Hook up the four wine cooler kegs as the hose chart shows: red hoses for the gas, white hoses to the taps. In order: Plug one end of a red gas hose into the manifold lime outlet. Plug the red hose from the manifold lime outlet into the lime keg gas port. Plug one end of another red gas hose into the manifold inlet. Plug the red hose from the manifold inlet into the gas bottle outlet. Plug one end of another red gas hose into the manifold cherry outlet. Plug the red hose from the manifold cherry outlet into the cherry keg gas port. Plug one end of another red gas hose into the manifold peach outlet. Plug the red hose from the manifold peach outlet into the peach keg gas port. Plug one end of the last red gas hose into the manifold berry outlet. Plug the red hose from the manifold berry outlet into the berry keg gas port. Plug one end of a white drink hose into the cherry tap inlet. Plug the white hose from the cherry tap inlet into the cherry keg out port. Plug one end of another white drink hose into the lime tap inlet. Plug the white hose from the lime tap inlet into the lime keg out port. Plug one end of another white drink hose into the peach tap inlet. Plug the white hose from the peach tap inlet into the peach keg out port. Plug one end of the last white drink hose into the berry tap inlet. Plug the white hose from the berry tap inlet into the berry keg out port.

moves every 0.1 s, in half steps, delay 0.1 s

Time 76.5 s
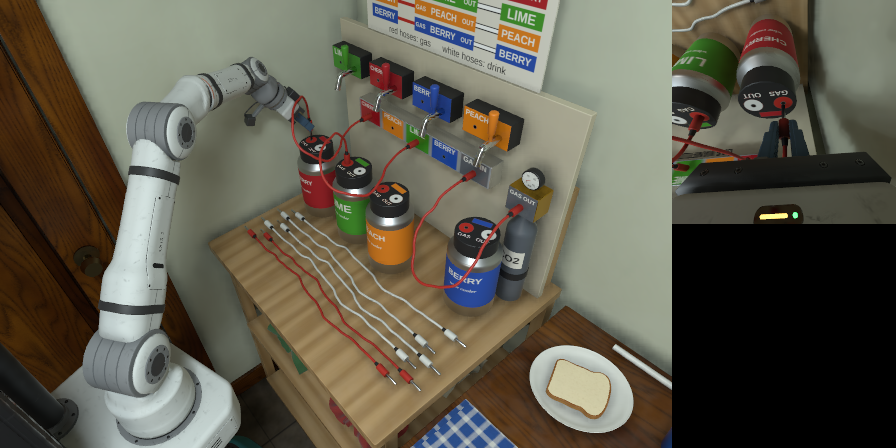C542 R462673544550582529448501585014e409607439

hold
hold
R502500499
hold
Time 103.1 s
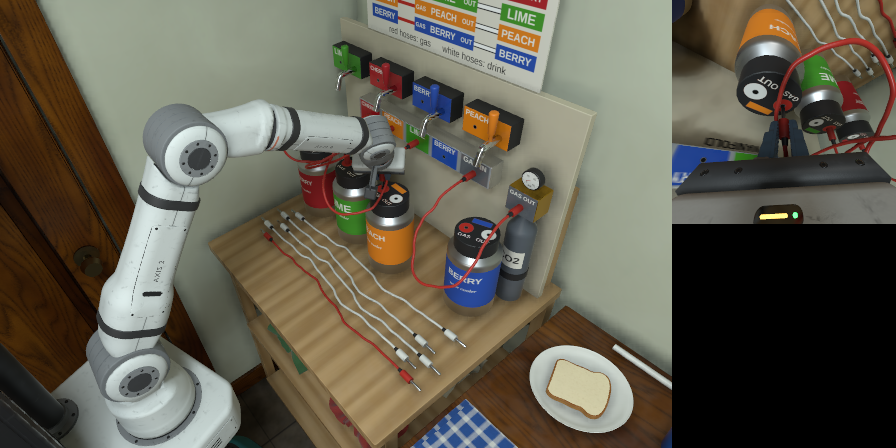C542 R507675484508582557401499515014e433591400

R500500500
hold
hold
R500510500
R500522500
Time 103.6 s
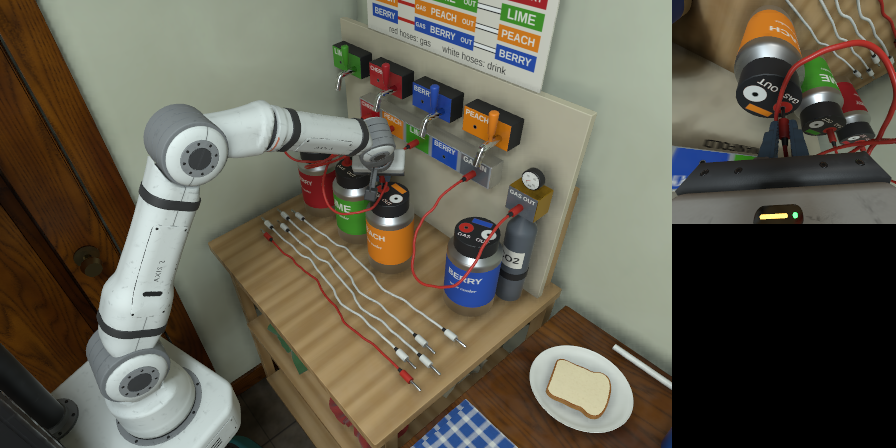C542 R507675484508582557401500515014e434591400

R500530500
R500536500
R500536500
R498540501496500501500
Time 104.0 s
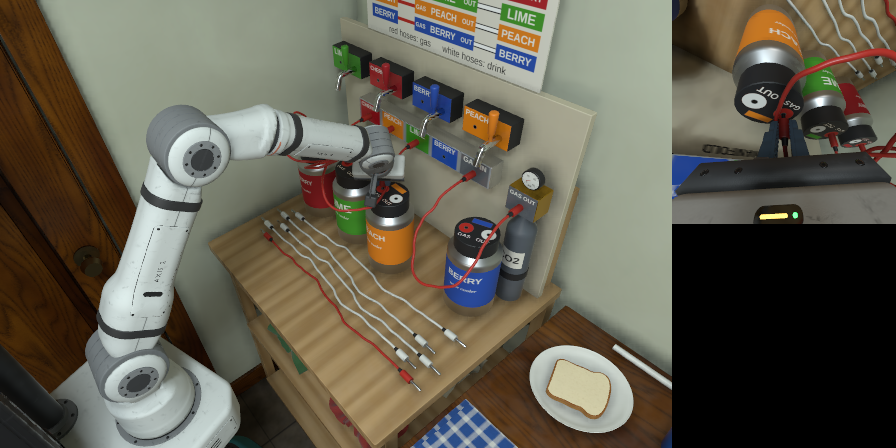C542 R507679484509581558401500515014e435592401

R498538501
R500522500
R500514500
R500506500
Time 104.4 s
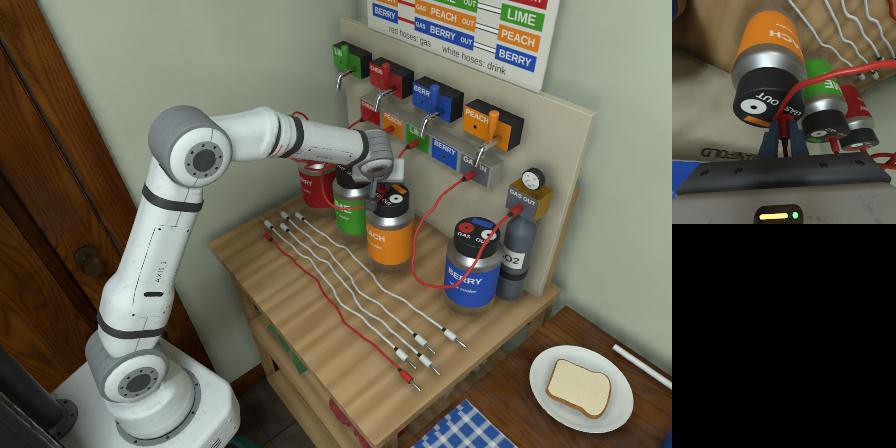C542 R507681484509581558401500515014e435592401

hold
R500504500
hold
hold
R498508501494500502500
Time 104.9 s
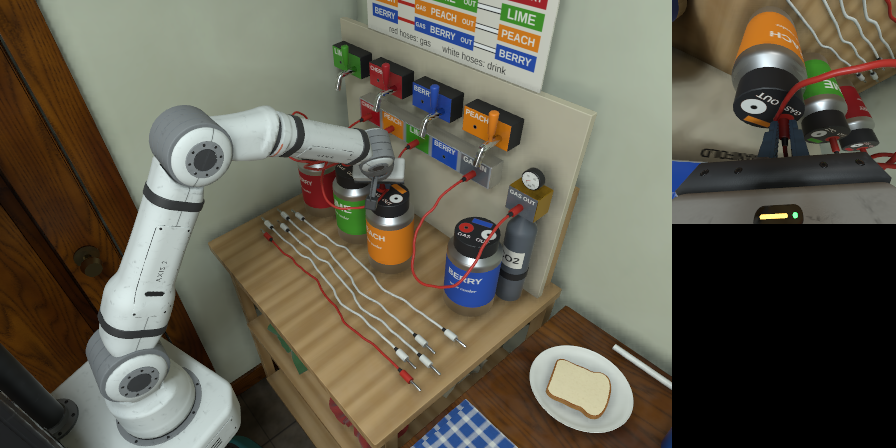C542 R507681484509581557401500515014e435592401

R500512503491500502500
R498516501494500499500
R497520500500500497500
R499522498503500500500
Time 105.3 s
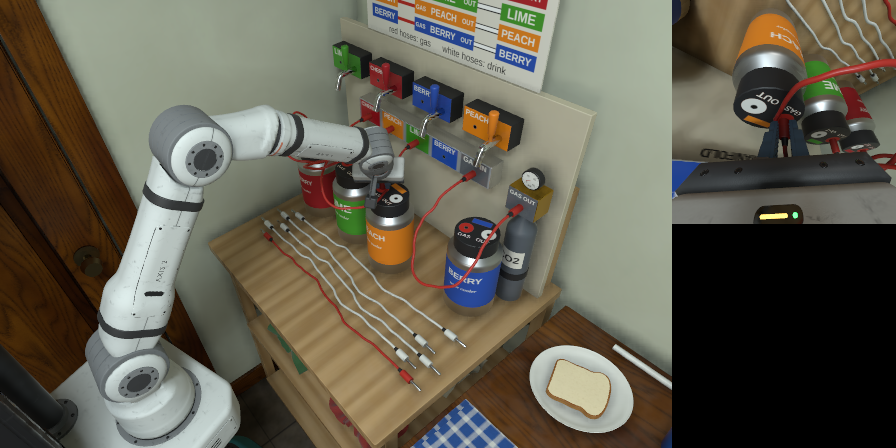C542 R507681484510582557401501515014e435592401

R500522500502500506500
R501522502499502508500
R501524502493502508500
R500522503491500504500
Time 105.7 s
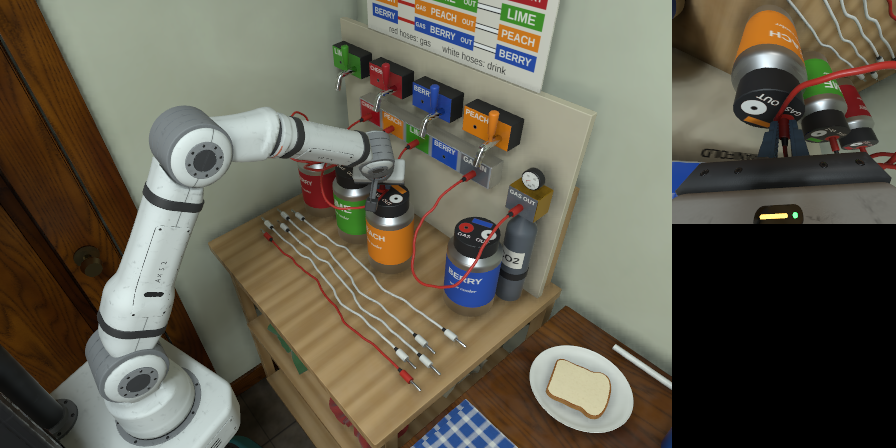C542 R507681484509581558401500515014e435593401

R500522503491500502500
R500522503494500502500
R500522500498500501500
R500514500
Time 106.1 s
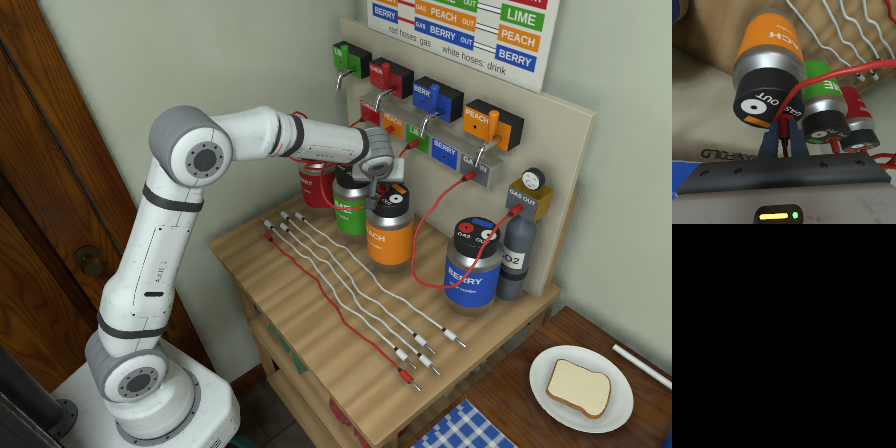C542 R507681484509582557401500515014e435593401

R500506500
hold
R500504500
hold
hold
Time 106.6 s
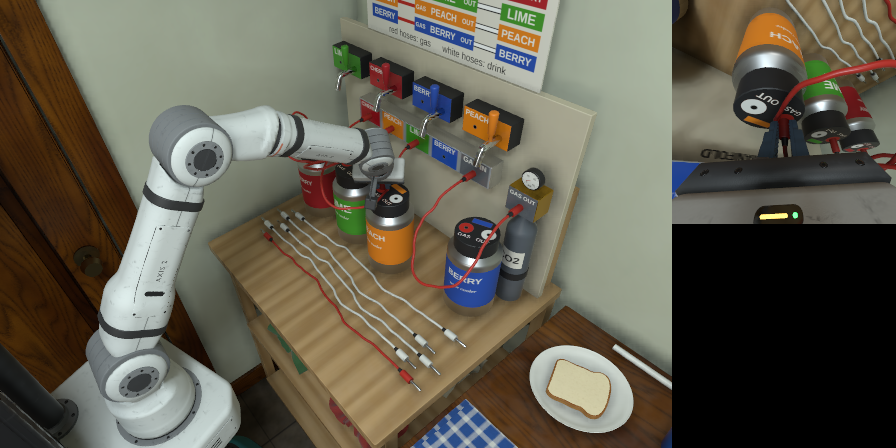C542 R507681484509582557401500515014e435592401

R500508503494500502500
R500512503490500503500
R497516502495500496500
R496518501502500493500
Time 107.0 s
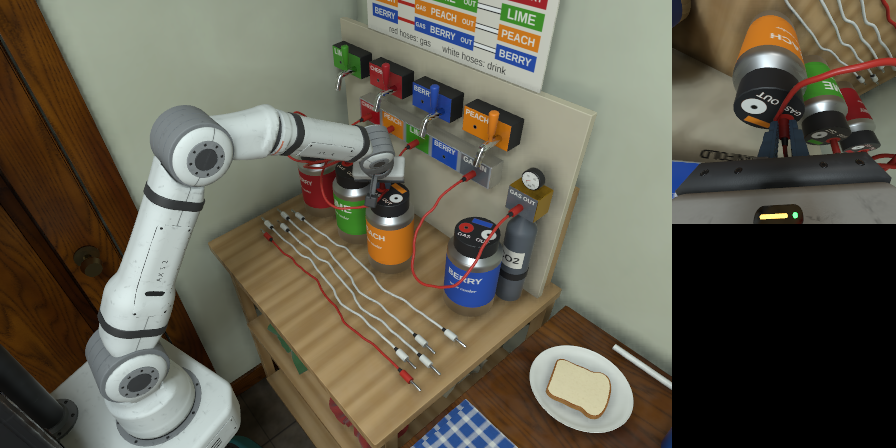C542 R507681484510583555401502515014e435592402

R497522500508500497500
R499522498508500507500
R503522500503500513500
R501522502492500516500
